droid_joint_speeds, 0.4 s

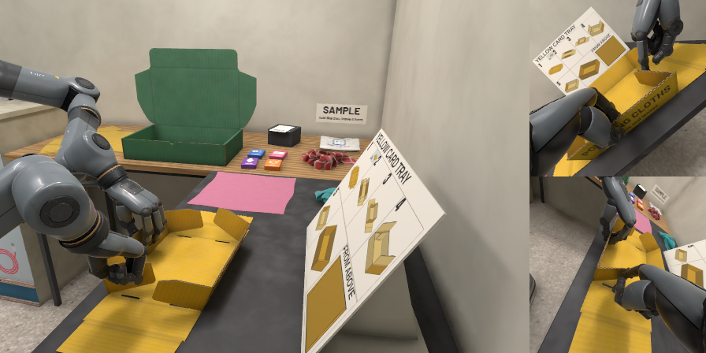R joints 15 21 -18 115 40 -94 -21, 508 -129 50, -9 -12 -99, 53 83 -15, 0, tips 35 77 95, 30 110 121, 6 40 65, -13 38 59. L joints 50 60 -80 124 17 -56 76, 509 58 38, 7 -3 -100, -93 36 -7, 0, tips 17 -39 123, 24 -53 124, 6 -53 123, -13 -51 120. Torso joints 633. Base. Camera 721 -630 444, 7 93 -35, 100 -7 1

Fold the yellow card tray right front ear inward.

[0.05, -0.07, -0.10, -0.02, -0.05, -0.01, 0.02, 1.00, 0.000, 0.000, 0.000, 0.000, 0.003, -0.001, 0.000, 0.000, 0.000, 0.000, 0.000, 0.000, 0.00, 0.00, 0.00, 0.00, 0.00, 0.00, 0.00, 1.00, 0.000, 0.000, 0.000, 0.000, 0.000, 0.000, 0.000, 0.000, 0.000, 0.000, 0.000, 0.000, 0.000, 0.000, 0.000, 0.000]
